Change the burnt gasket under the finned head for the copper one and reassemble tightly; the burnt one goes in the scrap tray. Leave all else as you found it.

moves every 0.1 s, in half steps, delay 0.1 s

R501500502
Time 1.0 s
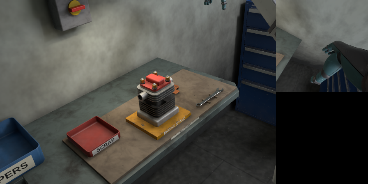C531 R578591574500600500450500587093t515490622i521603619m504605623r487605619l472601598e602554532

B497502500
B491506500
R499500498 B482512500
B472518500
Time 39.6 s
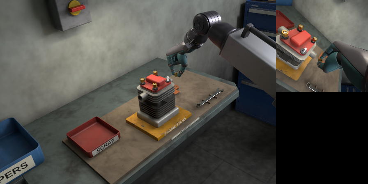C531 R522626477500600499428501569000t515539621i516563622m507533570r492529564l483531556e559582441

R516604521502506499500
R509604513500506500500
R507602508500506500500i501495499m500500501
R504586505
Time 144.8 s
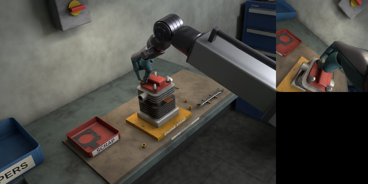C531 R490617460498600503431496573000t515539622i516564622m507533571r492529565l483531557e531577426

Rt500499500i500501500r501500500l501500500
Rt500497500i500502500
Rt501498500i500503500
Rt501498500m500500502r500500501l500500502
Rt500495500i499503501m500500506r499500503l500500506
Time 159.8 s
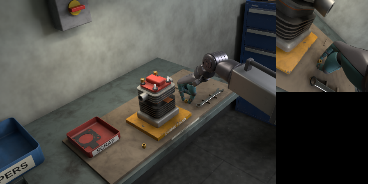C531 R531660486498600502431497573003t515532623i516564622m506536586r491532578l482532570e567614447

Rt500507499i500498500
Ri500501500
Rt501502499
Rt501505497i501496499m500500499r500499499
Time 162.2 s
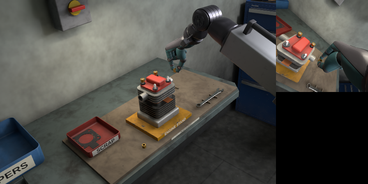C531 R519615471498600502431497573000t515539622i516562622m507533571r492529565l483531557e557576435

R436476426t501508497
R436494426
R450512443
R467524462
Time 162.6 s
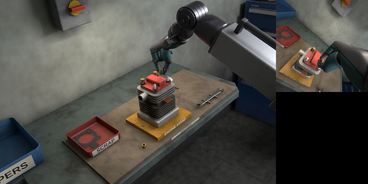C531 R505610455498600502431497573000t515539622i516562622m507532572r492529566l483531558e545571422

R484520482
R495510494
hold
hold
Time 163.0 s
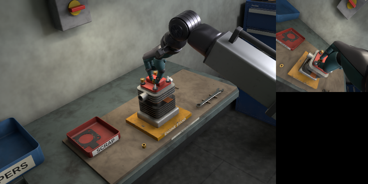C531 R501613450498600502431497573000t515539622i516562622m507532572r492529566l483531558e541574417

hold
R501508502t501511496i501491498r499500498l500500501
R502514499t501512495i501490497m500500499l501500500
R500512500t502513495i502488497m500500498r499500497
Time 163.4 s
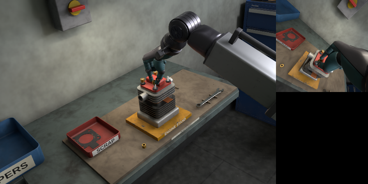C531 R500615449498600502431497573000t515539622i516563622m507532572r492529566l483531558e541575417

R500504503
R503500500l500500499
R505500496r500500498
R503502500
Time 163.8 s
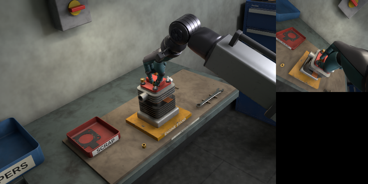C531 R501616449498600502431497573000t515540622i516563622m507533571r492529564l483531557e541576416

R500504503
hold
hold
hold
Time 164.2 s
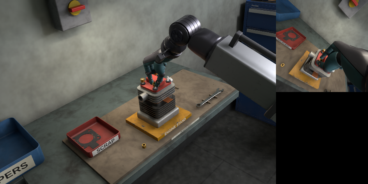C531 R500616449498600502431497573000t515540621i516563622m507533571r492529564l483531556e541577416

R501504502
R501508502
R500508503
R500508503t502508497i501490498
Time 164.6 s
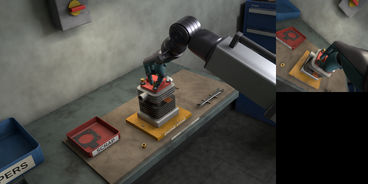C531 R500617449498600502431497573000t514541621i516563622m507533571r492529564l483531556e541578416

R501506502t501503499i500497499
Rt501500500i500501500r500500501
Rt500499500r500500501
Ri500501500r500500499
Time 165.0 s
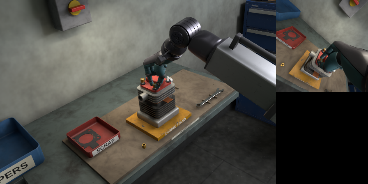C531 R500618449498600502431497573000t514539622i515565622m507533570r492529564l483531556e541578416

Rt500499500r500500499
Rt500497500i500503500
hold
Rt501497500m500500502r500500501l500500502
Rt501494500i500502500m500500506r499501505l500500506
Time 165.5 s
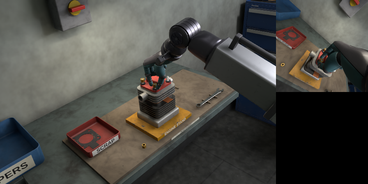C531 R500618449498600502431497573000t514537622i516567622m507533570r492529564l483531556e541579416

Rt501493500m500501506r499501506l500500510
Ri499500500m499503511l500500506
Rr500500506l500501508
Ri500498500r500500505
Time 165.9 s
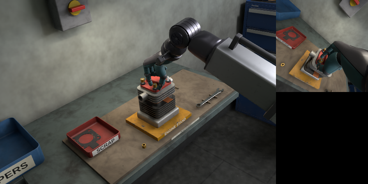C531 R500618449498600502431497573006t515530622i515569623m507533578r492530571l482531563e541579416

Ri500498500m500501503l500501506
Ri500498500m500501503r500501502l500501502
R500498500r500501501l500501502
R492492488m500501502r500501501l500501502
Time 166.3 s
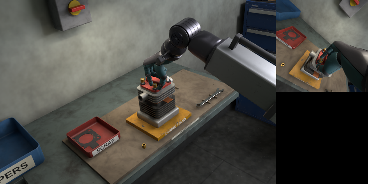C531 R500618449498600502431497573007t515529622i515567623m506536585r492530577l482532569e541579416

R484490472
R472506450m500500501
R462528432
R461550431
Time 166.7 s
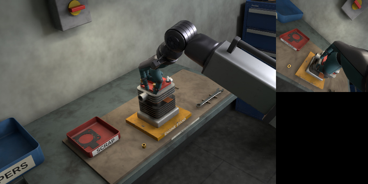C531 R496619440498600502431497573007t515529622i515566623m506536586r492531578l482532570e538578410

R466566439
R474578451
R480586462
R486592475
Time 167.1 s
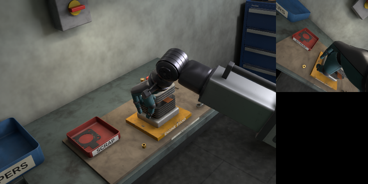C531 R489633427498600502431497573007t515529622i515566623m506536587r492531578l482532570e533590398

R491592484
R495578491
R499558498
R501532502
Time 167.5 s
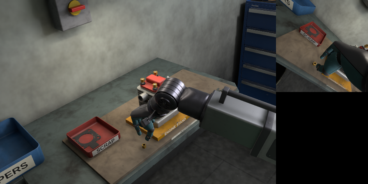C531 R487652424498600502431497573007t515529622i515566623m506536587r492531578l482532570e531606394

hold
R501500502
R500500503
hold
hold
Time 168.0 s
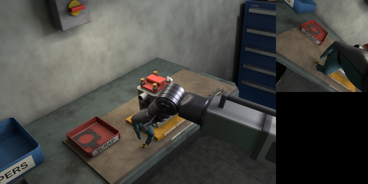C531 R487654424498600502431497573007t515529622i515566623m506536587r492531578l482532570e531610394

R503500503
hold
R501504502
R501520502500504500500
R500536503500508500500
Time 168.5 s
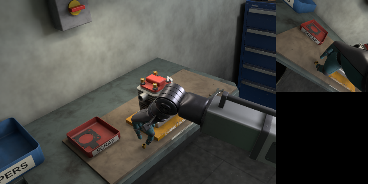C531 R487655424498600502431497573007t515529622i515566623m506536587r492531578l482532570e532610394

R500534503
R500518503
R501508502
hold
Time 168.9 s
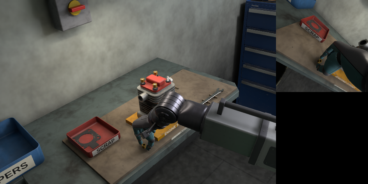C531 R487661424498600502434497575007t515529622i515566623m506536587r492531578l482532570e531615393

Rt500502500
Rt500503501i500499500
hold
Rt500504500i500498500
Rt500505500i500498500
Rt500506500i500498500
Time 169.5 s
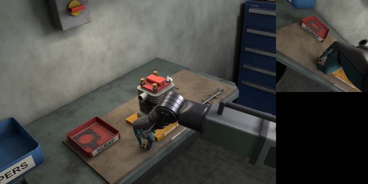C531 R487660424498600502434497575005t515531622i515566623m506536587r492531578l482532570e531615393

Ri500496500
Rt501507499i501495499
Rt501508499i501495499
Rt500508499
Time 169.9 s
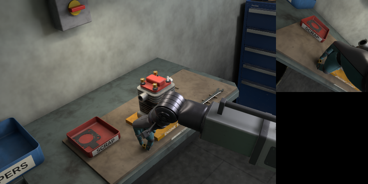C531 R487660424498600502434497575002t515532623i516561622m506536587r492531578l482532570e531615393

Rt500509499i499503501
Rt500510499i499504501
Rt501509497
R500508506t502516495i501494499m500499497r500499497l501500498
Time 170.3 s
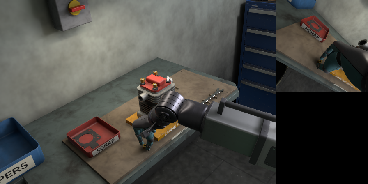C531 R487660424498600502434498575001t515533624i516562622m506536587r492531578l482532570e531614393

Rt502521492i502488497m500498496r500499496l502499496
Rm500498496r500499496
Rm500498496r500499496l502499496
Rm500498496r500499496l501499496
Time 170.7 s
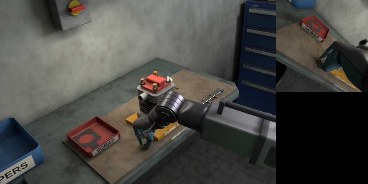C531 R487660424498600502434498575000t515537623i516561622m506535584r492531576l483532568e531615394

Rm501498496r500499496l501499496
Rm501499496r500499496l501499496
Rm501499496r500499496l501500496
R501490504t501515495i501492498m500499496r500499496
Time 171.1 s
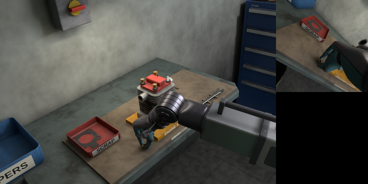C531 R487660424498600502434497575000t515537623i516561622m507534580r492529571l484530561e531615393

R501462504m500499496r500499496l500500498
R502428506t501512496i501492498m500499496r500499496l500500498
R504406507t501511496i501492498m500499496r500500496
R506398510500498500500t501510496m500499496l500501499
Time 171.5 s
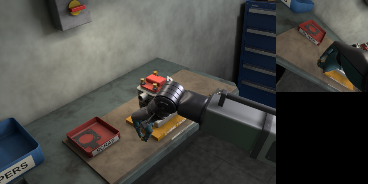C531 R487650425498600502434497575000t515539623i516562622m507533577r492528567l483530558e531608394

R510396515t501510497m500499496
R517398522500498500500i501492499m500499496l500501501
R522404531t501509497m500500497r499501498
R530412543
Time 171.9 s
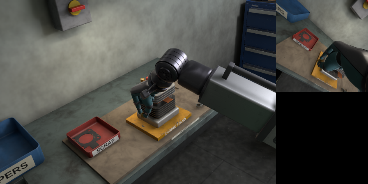C531 R489630427498600502433497574000t515539623i516563622m507533573r492528565l483531557e532589397

R537420555500498500500
R546438566l501500502
R553456576
R556478583500498500500
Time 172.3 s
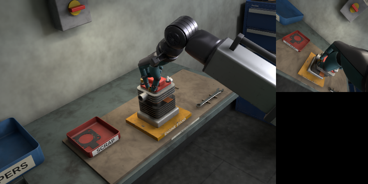C531 R497613438498600502432497573000t515539623i516562622m507533572r492529565l483531557e538575407

R558498585
R554512578
R544518563
R530516540
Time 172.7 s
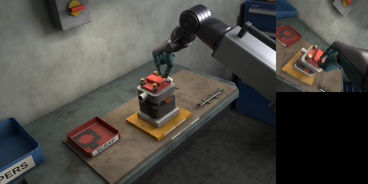C531 R508612455498600502431497573000t515539623i516562622m507533572r492529565l483531558e548573421

R514508519500500500500
hold
hold
hold
hold
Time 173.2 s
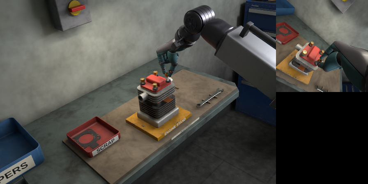C531 R512614460498600502431497573000t515539623i516562622m507533572r492529565l483531558e551575426

R504506505t501513495i502488497
R507510505i502487497l501500500
R505506506m500500499r500500498
R500502506t501514495
R501502502i501489497m500500498
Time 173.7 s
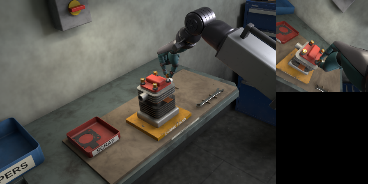C531 R513615461498600502431497573000t515539623i516561622m507533572r492529565l483531557e552576426

R505502496t502515494
R504502499
R501502504
hold
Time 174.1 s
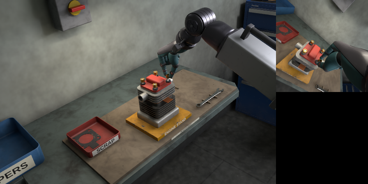C531 R513615461498600502431497573000t514539623i516562622m507533570r492529564l483531557e552576426

R501500502
hold
hold
R501504502
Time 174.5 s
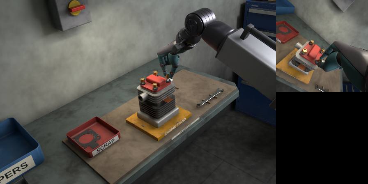C531 R513616461498600502431497573000t514539623i516561622m507533570r492529564l483531557e552577426

R501508502
R501508502
R503508503t501511496i501492498
Rt500504499i500497500r500500499
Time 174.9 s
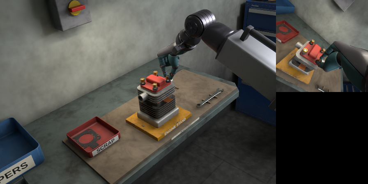C531 R513617461498600502431497573000t515539623i516561622m507533570r492529564l483531557e552578426

Rt500499500i500499500r500500499l500500501
Ri500501500r499500500l499500500
Rt500499500r499500500l501500500
Rt500499500r500500499l501500500
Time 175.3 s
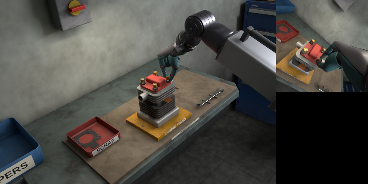C531 R513617461498600502431497573000t514537623i516564622m507533570r492529565l482531557e552578426

R501500502t500497500i499502500r501500500l501500500
Rt500492499i499506500m500500504r500500503l500500502
Rt500491499i499508500m500501506r499501506l500500508
Rt501494499i500504500m500502511l500499508
Ri501500500m500501505l500501506
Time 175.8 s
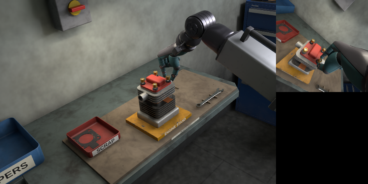C531 R513617461498600502431497573005t514531622i515569623m507533573r492529568l483531559e552578426

Ri500497500m500500507r500501503l500501503
Ri500497500m500501506r500501503l500501502
Rr500501503l500501503
Rr500501503
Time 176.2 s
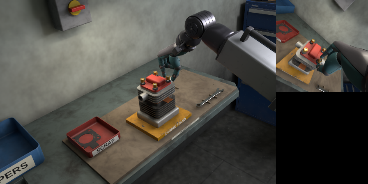C531 R513617461498600502431497573007t515529622i515568623m507534583r491530573l482531565e552578426

Rm499502502r500501503l500501502
Rl500501502
R503498503r500500502l500500504
R515484505495500494500
R531470508488500489500l500500501
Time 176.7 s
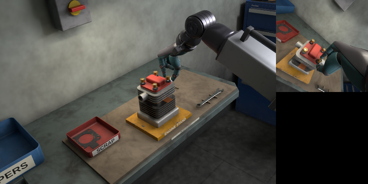C531 R513617461498600502431498573008t515529622i515567623m506537586r491532578l482532569e552578426

R545474512484500485500l500500501
R549484513483500483500
R532492509488500489500
hold
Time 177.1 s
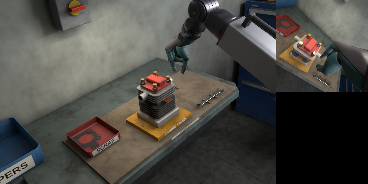C531 R522612463509599491432513572008t515529622i515567623m506537586r491531578l482532570e554570432

hold
R501502502499500498500
hold
hold
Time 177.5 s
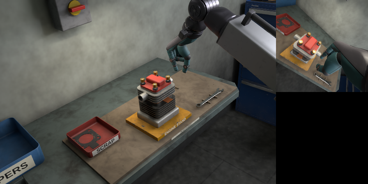C531 R523612463510599490432514572008t515529622i515567623m506537586r491531579l482532570e555570434

hold
Rt500496501i500505500m500501504r500500501
Rt499485502i500518500m499513520r499503513l500501505
Rt500472502i502528498m498533533r497520534l498509521
Rt500469500i504526497m498552531r496554541l493536534
Rt501476498i506521496m499555517r497566527l488559525
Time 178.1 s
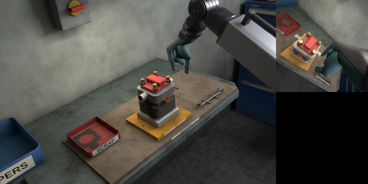C531 R523612463510599490432514572025t515520623i515577623m505543599r491533586l482533574e554570434

Rt500486497m500538504r499552509l492555509
Rm500519499
Rr500511497l501514495
R501502502t500499500l501508496
